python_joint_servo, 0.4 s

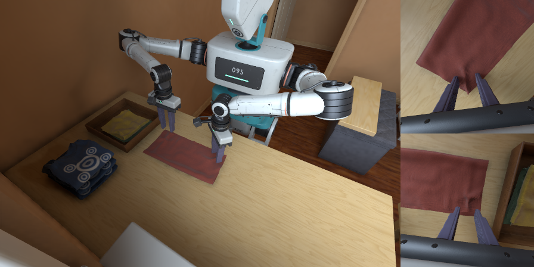R joints 111 56 -105 126 -80 85 -111, 367 -214 57, 3 0 -100, 0 -100 0, 37. L joints 112 19 -111 111 -75 70 -137, 375 37 22, 1 -2 -100, -67 -74 1, 42. Torso joints 206. Base. Camera 874 248 690, -61 -35 -71, -50 87 0
right.servo_j([1.937, 0.969, -1.826, 2.197, -1.403, 1.477, -1.945])
right.gripper.move(0.037)
left.servo_j([1.947, 0.333, -1.934, 1.933, -1.312, 1.217, -2.388])
left.gripper.move(0.042)
torso.move(0.206)
base.move(0.000, 0.000, 0.000)

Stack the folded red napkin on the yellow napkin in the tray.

left.servo_j([1.990, 0.349, -1.882, 1.924, -1.251, 1.277, -2.410])
